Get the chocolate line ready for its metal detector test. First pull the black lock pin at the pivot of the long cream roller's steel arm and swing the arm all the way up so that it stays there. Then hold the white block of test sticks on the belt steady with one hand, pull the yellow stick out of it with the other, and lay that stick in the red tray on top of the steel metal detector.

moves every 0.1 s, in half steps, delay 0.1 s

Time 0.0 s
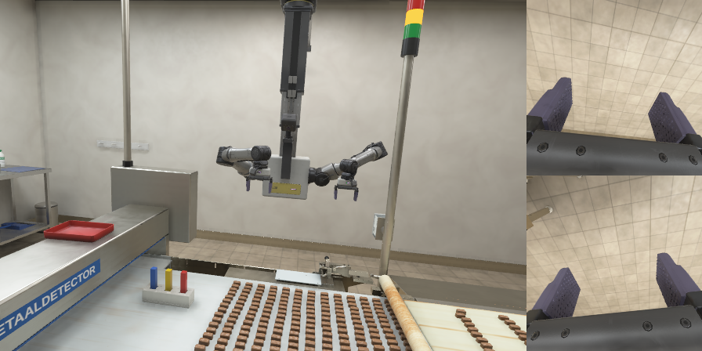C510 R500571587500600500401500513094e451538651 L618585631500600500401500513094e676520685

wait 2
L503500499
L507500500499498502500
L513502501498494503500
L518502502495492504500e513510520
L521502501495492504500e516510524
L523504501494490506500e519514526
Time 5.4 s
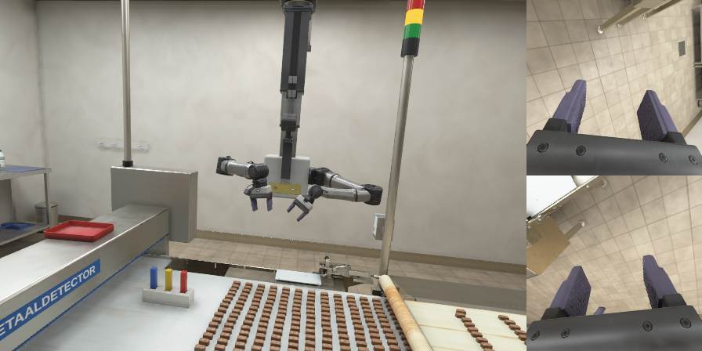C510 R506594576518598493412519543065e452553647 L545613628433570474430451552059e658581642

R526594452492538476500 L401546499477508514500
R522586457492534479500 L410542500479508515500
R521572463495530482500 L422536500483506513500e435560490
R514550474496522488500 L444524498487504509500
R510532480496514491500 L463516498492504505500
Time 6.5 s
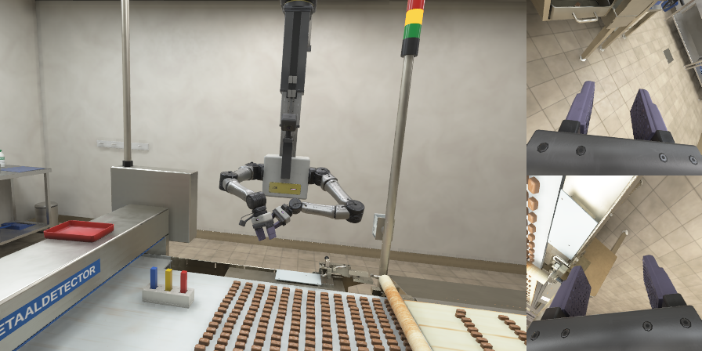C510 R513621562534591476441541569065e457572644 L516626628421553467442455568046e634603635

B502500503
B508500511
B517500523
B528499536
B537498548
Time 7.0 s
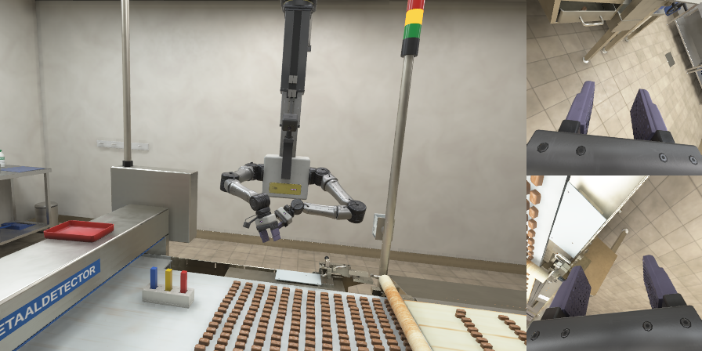C510 R519621557535591478438541567065e459572638 L520627623423553464439455565046e636603635

B545497559
B551495567
B557491573
B560488578
B562484581
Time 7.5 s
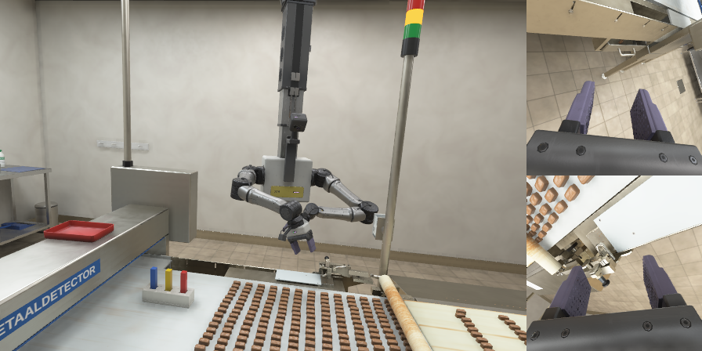C510 R556621530539591486424541551065e478572599 L542626595433553447426455550046e651603633

B561480581
B558478579
B553476576
B547475570
B541476562
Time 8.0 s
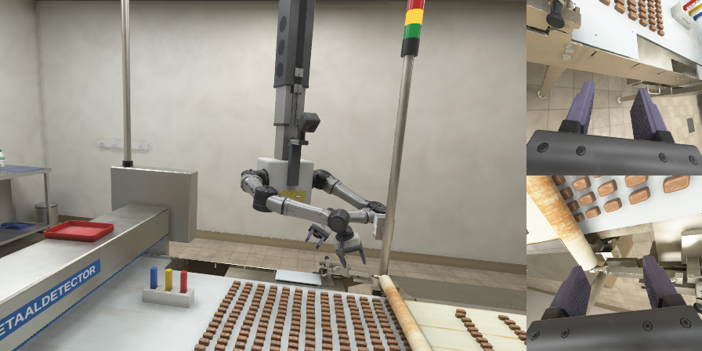C510 R600621509542591498413541528065e507572553 L568626567451553431415455527046e664603635

B533478552
B525481541
B517486529
B509492517
hold
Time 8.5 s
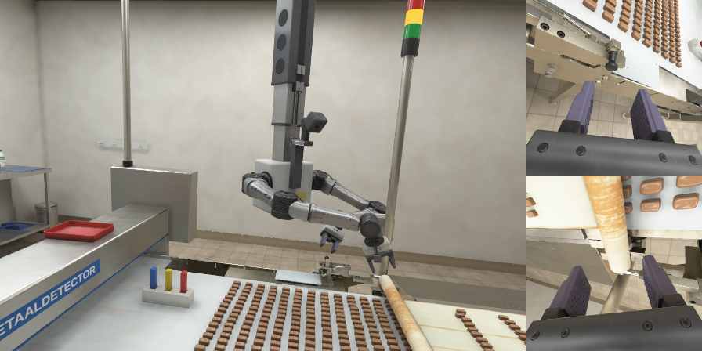C510 R622621504541591504410540514065e526572531 L581626557462553424412455514046e666603639

hold
hold
hold
hold
hold
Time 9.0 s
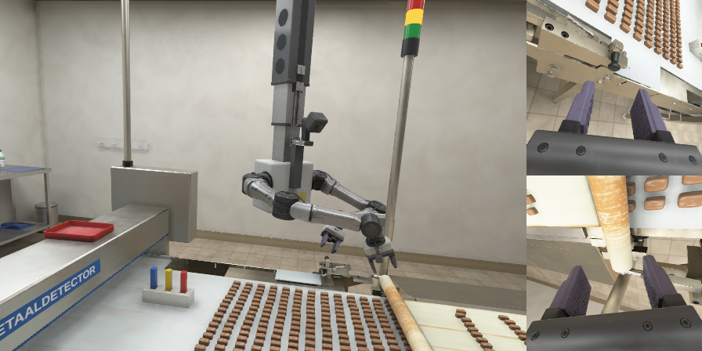C510 R623621505541591504410541513065e527572530 L582626557462553424411455513046e666603640

hold
R503510502 L498504496
R508520503 L495508490
R513538506 L490516479
R519552507 L487522473
R523564508 L484526469
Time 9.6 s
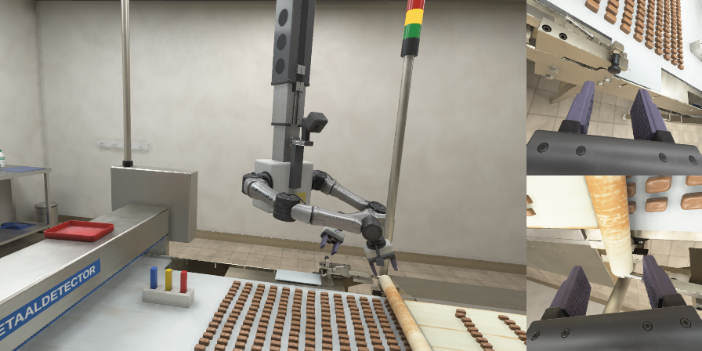C510 R624625505542591505410541513065e529574530 L581628555462553424411455513046e665604638

R523566508 L484524469
R523560508 L487520473
R520550506 L489516476
R515540502 L490514482
R513530501 L492510486
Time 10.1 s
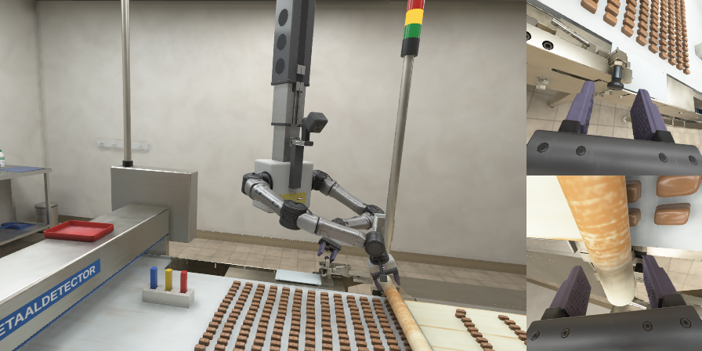C510 R630640507541591505410540513065e537583536 L577634547462553424411455513046e659608633

R507520500 L494506491
R506512502 L497504493
hold
hold
hold
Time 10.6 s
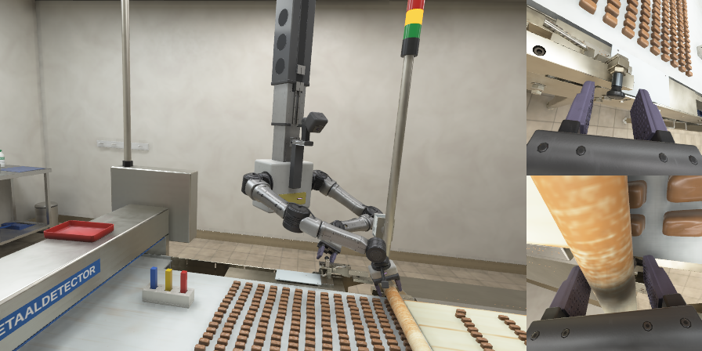C510 R632645507541591505410541513065e540586538 L576636545462553424411455513046e657609631

R501500498500500500460 L500500500498500499460
R501500498500500500460 L500500500498500499460
R502500501500500500460 L500500500500500500460
hold
L500500500500500500460
L500500500
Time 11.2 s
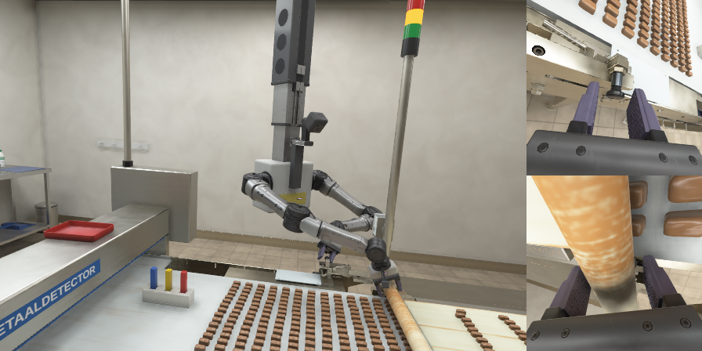C510 R632645507541591504410541513065e540586539 L576635545462552424411456513032e657609631

hold
hold
R498500499500500500460
R498500499500500500460
R498500499500500500490
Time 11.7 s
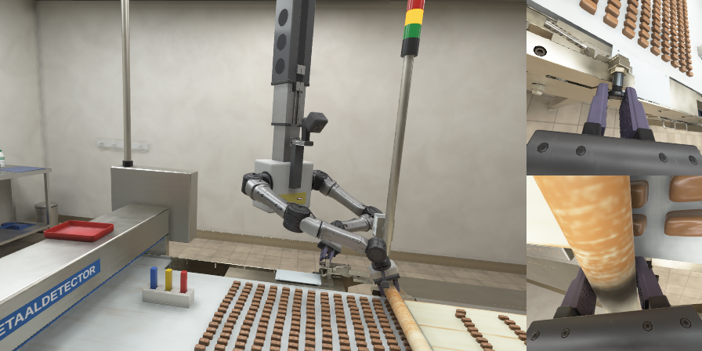C510 R632645507541591504410541513046e540586539 L576636545463552424411456513018e657609631

R498500499500498500490
R497500501500498500490 L499498502
L500498504
L501498510
L501498517
L502498520
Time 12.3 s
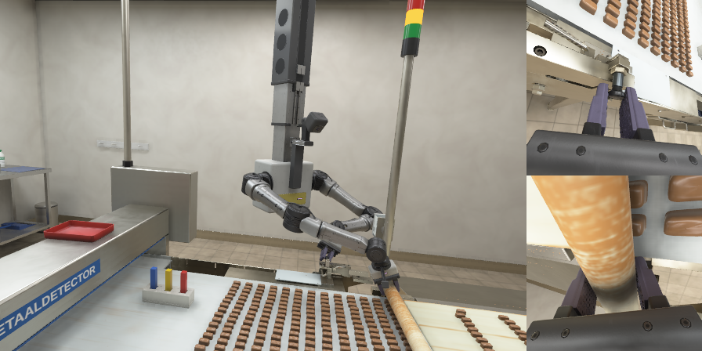C510 R632645507542591504410541514046e540587538 L576636545463553424411456513018e657609631

L502498520e510498511
L501498517e508498510
Le506498509
hold
hold
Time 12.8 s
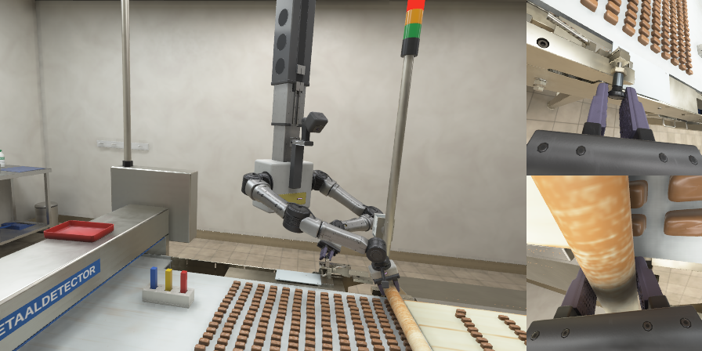C510 R632645507542591504410541514046e540587538 L576636547463552424411456513018e658609632

hold
R500492500498498496500
R500482500498498492500 L501498513498500496500
R501464498498498485500 L499498513498500489500
R501444498496498481500 L499498513497500482500
R500430500496498476500 L499498513496500476500
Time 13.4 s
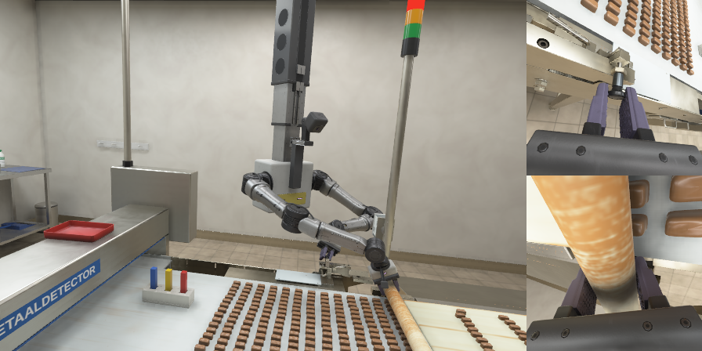C510 R632644507546589504412545514046e538587537 L576636547464553423410458513018e658609632

R498432499496498476500 L499498513498500477500
R496442500497498482500 L499498513497502482500
R496454500497498486500 L499498513499502487500
R496466500
hold
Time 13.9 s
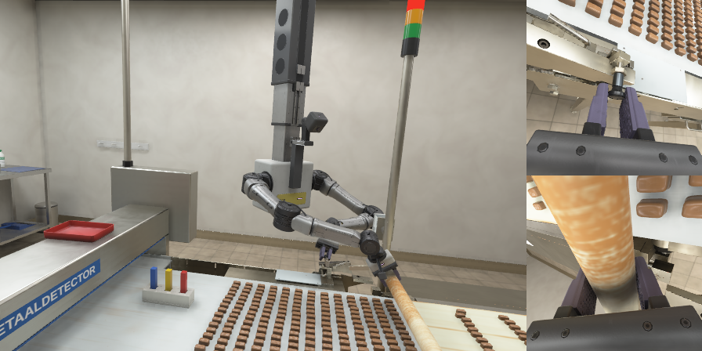C510 R633634507558581502419558513046e529583532 L576635547473556422405474514018e656607628

hold
hold
R496472500499498494500 L499498513500502500528
R493458500498498492500
R490438501497498486500 L496498514
R483422501496498483500 L496498514501500503500
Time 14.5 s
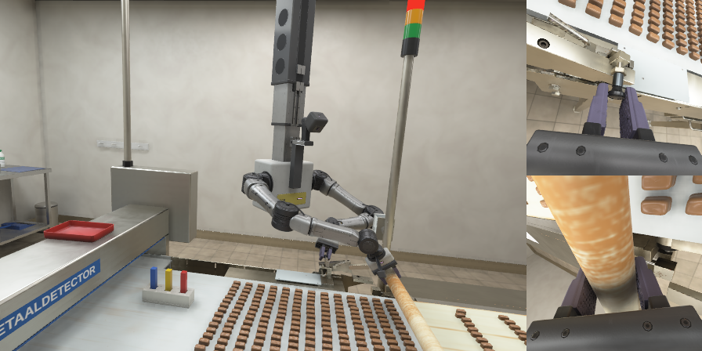C510 R633632507562579501422561512046e527583531 L576635547474556422404476514018e656607628

R473404504496498476500 L496498514
R463392505496498473500 L498496506e506494502
R450384508495498471500e408458473 L503490514
R437382510496496469500e395460476 L508484529
R424388511495496471500 L509480541501502498500
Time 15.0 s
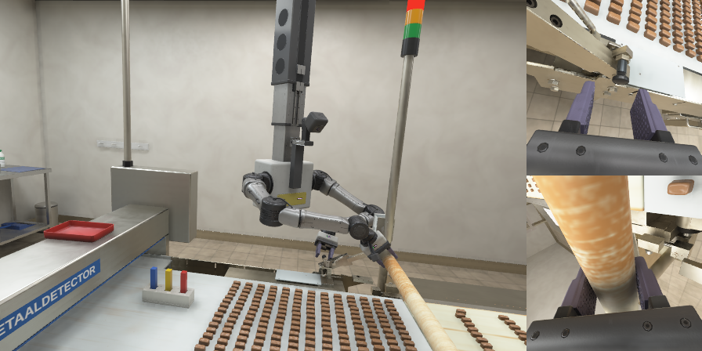C510 R627612508576565498435575511046e512576525 L576634550474556422404475514046e658606629

R416398513496496476500 L503480547503508495500
R406408514497498486500 L498480544506516490500
R399420514 L488496537510524485500
R392432514500498507500 L478506527512532477500
R386444515500498514500 L473514521515538472500e496430462
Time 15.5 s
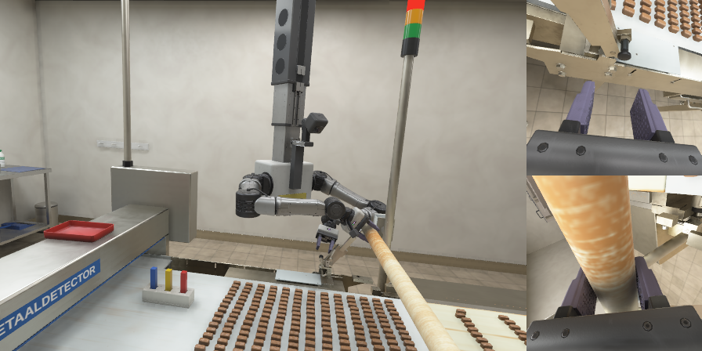C510 R608588511586552498449585509046e487568522 L577630561470561427405481523046e663599632

R381456517502498520500 L469518516517540470500e488422452
R381468517502498523500 L469520516517542470500
R383482516501498524500 L470520517517542470500
R387492514502500523500 L473518516518542469500
R397500513500500522500 L473518516518542469500
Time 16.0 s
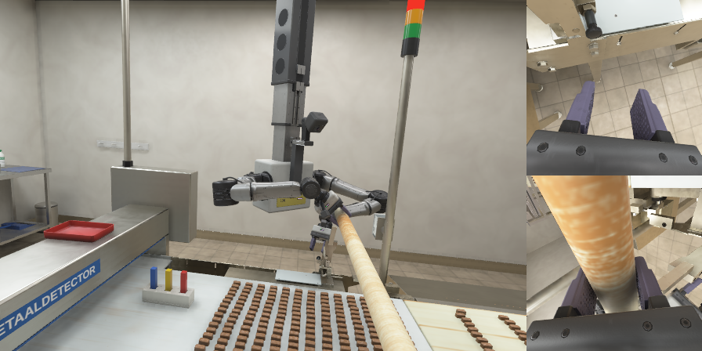C510 R580578515576564500436576510046e465561526 L570634566466578448416500554046e660582621

R410508511500500519500 L471518515518544469500
R428510509500500514500 L474516514517542470500
R444512507500500512500 L477516514517542470500
R457510504499500509500 L481514514517538473500
R467510503499500509500 L484512511514532478500
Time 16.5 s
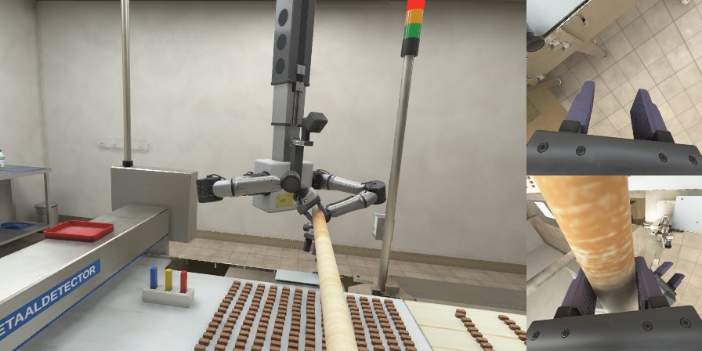C510 R559579518567575501426566511046e449560532 L564639570475593473444509582046e648568608

R477508502 L489508507508522484500
R486504500 L493506503505516489500
L499502502
R498502499499500502500 L502500501501502498500
hold
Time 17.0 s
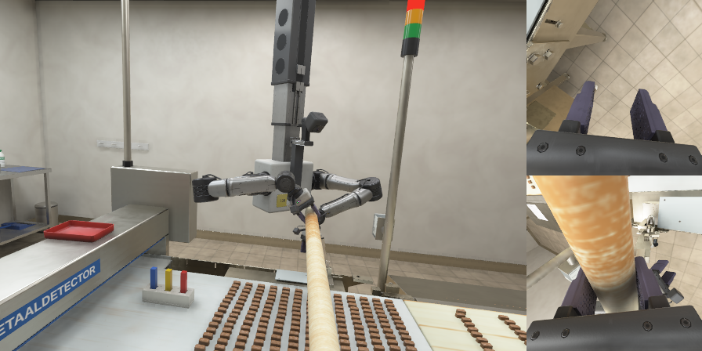C510 R553580519564577502423563511046e445561534 L561641571483597484461509592046e640564602

hold
R500500500500500500500
hold
R498500499 L497500501
hold
R500500500
hold
L498500499
hold
R498500499500500500524
hold
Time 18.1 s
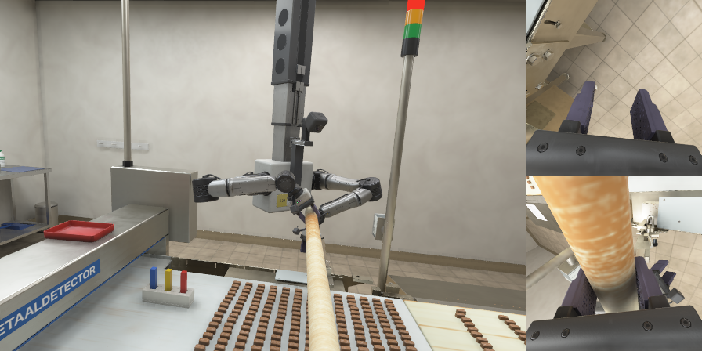C510 R553580519564577502423563511046e446561534 L561641571483597484461509592046e640564602

hold
hold
hold
hold
hold
R497496501
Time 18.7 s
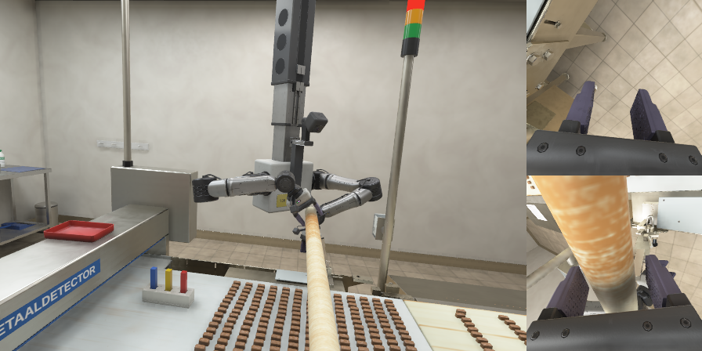C510 R553581519564577502423563512070e445561534 L561641571483597484461509592046e640564602

R490488501
R478474500499500502500
R467460500498500503500
R457442504499500509500
R448428507500498514500
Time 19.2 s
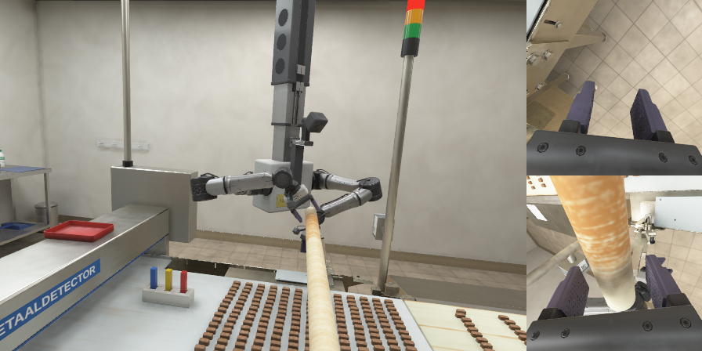C510 R549576519563578501423562511070e443560536 L561641571483597484461509592046e640564602

R444416514499498523500
R439408518500496531500
R442408520499496535500e519446500
R448418519500496533500e522448500
R459436516501498529500e522456500
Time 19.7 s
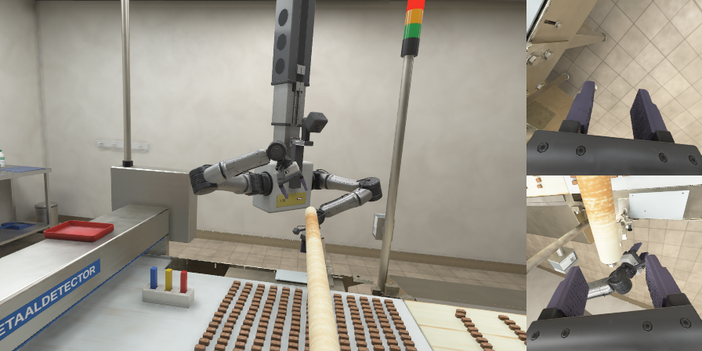C510 R535555522545589502411545509070e443551537 L561641571483597484461509592046e640564602

R474456512502498520500
R486476508500498512500
hold
hold
hold
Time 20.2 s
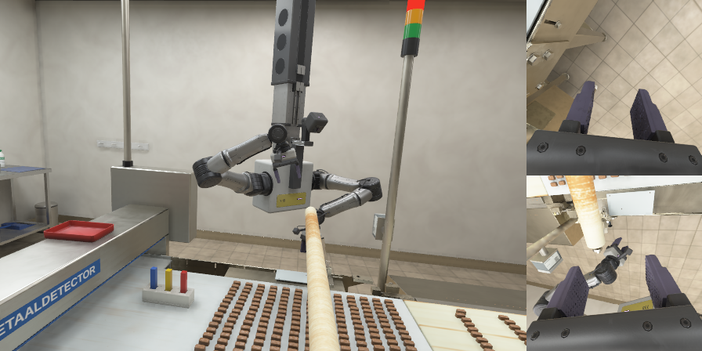C510 R528544525531595503405531507070e446544537 L561641571483597484461509592046e640564602

hold
hold
R501500498
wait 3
R502498501 L500496500
R502490501e500488500 L500488500e498488499
R500476500e500474500 L500478500e498476499
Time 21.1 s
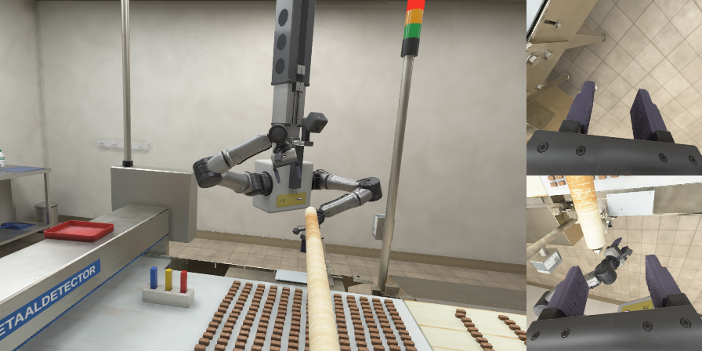C510 R528544525531595503405531507070e447544537 L561641571483597484461509592046e640564602

R500464500e500462500 L500466500e498464499
R500458500e500458500 L500458500e498458499
R500448500e503452499 L500448500e500450500
R500444500e503450499 L500444500e500448500
R500448500e503450499 L500448500e500450500
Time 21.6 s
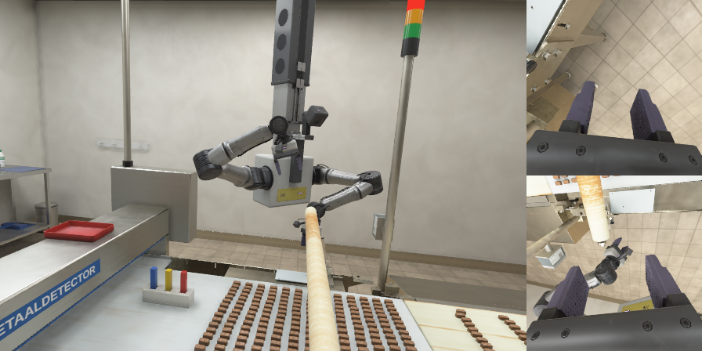C510 R529536525531595503405531507070e447535537 L561633571483597484461509592046e640554602

R500450500e502452501 L500450500e500452500
R500460500e500458500 L500460500e500460500
R500460500e500458500 L500460500e498460499
R500458500e500456500 L500458500e498458499
R500454500e502454501 L500454500e500456500
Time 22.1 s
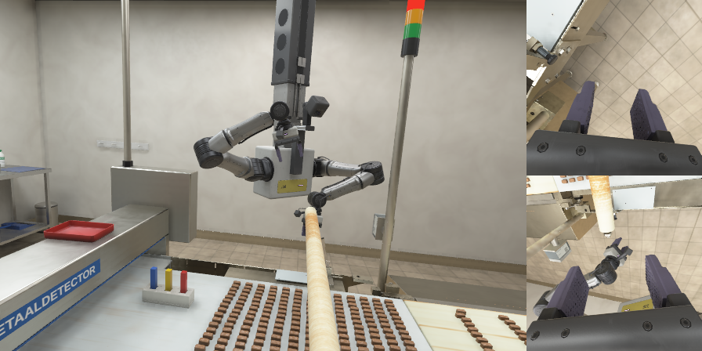C510 R529524525531595503405530507070e447523537 L561620571483597484461509592046e640542602

R500460500e500460500 L500460500e498460499
R500460500e501460498 L500460500e498460499
R500456500e501456498 L500456500e498456499
R500454500e500452500 L500454500e500454500
R500454500e500452500 L500454500e500454500
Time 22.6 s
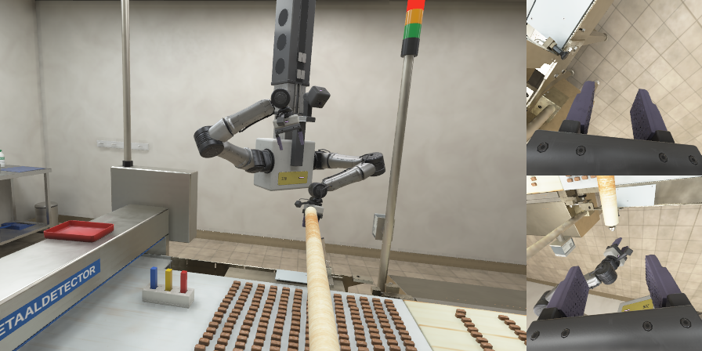C510 R529511525531595503405531507070e447512537 L561608572483597484461509592046e640531602

R500454500e500452500 L500454500e500454500
R500452500e500452500 L500452500e500452500
R500452500e500452500 L500452500e498454499
R500458500e499454502 L500458500e498456499
R500468500e497462501 L500468500e498464499
